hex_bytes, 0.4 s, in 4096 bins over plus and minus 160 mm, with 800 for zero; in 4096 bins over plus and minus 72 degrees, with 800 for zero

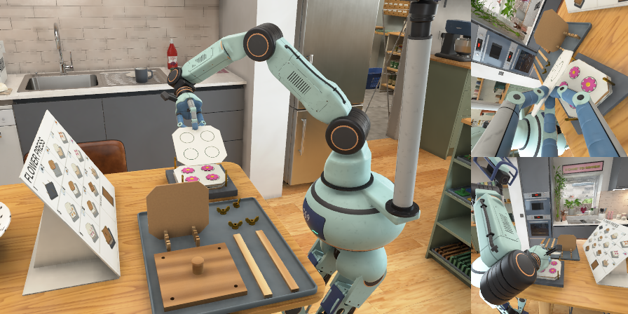R -118 425 1173, 27 40 -88, -11 92 38, 0, tips 0 -9 147, 7 4 146, -5 4 146. Base. Camera 1545, 1 40 91, 100 -2 0

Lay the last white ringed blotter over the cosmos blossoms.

7F09578CD7F28067F7FFF80080080082E8118217D881981A800800800
